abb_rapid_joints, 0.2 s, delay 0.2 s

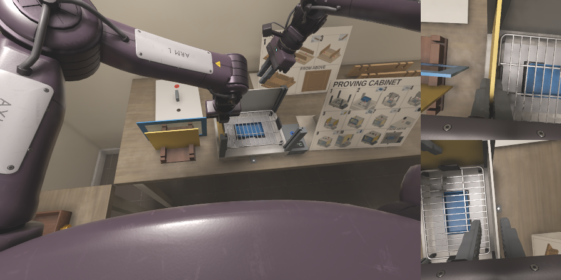R joints 116 39 -129 74 -57 39 -139, 608 -244 261, 6 34 -94, 100 -1 6, 25. L joints 107 -9 -122 83 -58 3 3, 512 -84 162, 31 0 -95, 0 -100 0, 3. Torso joints 893. Base. Head -6 60. Camera 124 -8 687, 49 -5 -87, -10 -100 0
T_ROB_R: MoveAbsJ [115.6,39.3,-128.7,74.4,-56.7,38.6,-139.1], vmax, fine, tool0;
T_ROB_R: g_MoveTo 24.5;
T_ROB_L: MoveAbsJ [107.3,-9.3,-122.3,82.6,-57.9,3.1,3.0], vmax, fine, tool0;
T_ROB_L: g_MoveTo 3.4;
Set_torso [893.3];
Set_base [0.0,0.0,0.0];
Set_head [-5.7,60.1];

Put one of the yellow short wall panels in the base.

T_ROB_R: MoveAbsJ [115.5,39.2,-128.7,74.1,-56.7,38.8,-139.2], vmax, fine, tool0;
T_ROB_L: MoveAbsJ [107.1,-9.5,-122.6,82.3,-57.8,3.1,2.8], vmax, fine, tool0;
T_ROB_L: g_MoveTo 19.4;
Set_base [-0.1,0.0,0.0];
